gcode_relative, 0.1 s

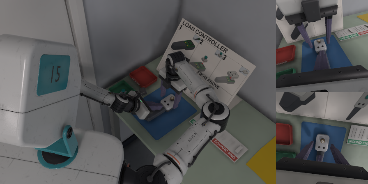R 571 -271 49, 0 0 -100, -66 -75 0, 76. L 526 -229 46, 51 -59 -63, -76 -65 0, 0. Base. Camera -206 -247 1051, 62 10 -78, 17 -98 1

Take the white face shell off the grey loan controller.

T1 G91 G1 X0.4 Y-0.8 Z-4.2
T2 G91 G1 X0.1 Y-0.3 Z-3.0 A0.3 B0.0 C0.0 S0.0
